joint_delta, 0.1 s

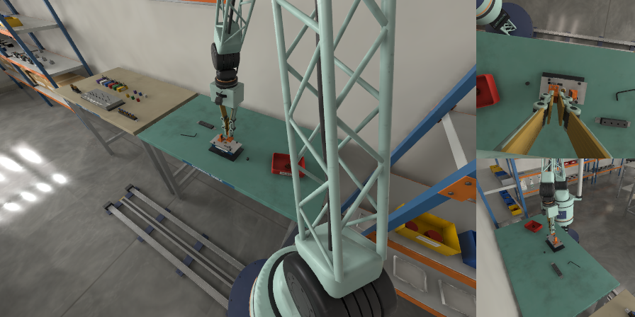R joints 1 29 114 0 37 52, 702 -13 147, 1 0 -100, 79 61 0, 10. Torso joints 78. Base. Head -21 48. Camera 53 182 686, 63 -24 -74, -35 -94 0

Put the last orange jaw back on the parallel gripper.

R499514509503479499497 B500500500
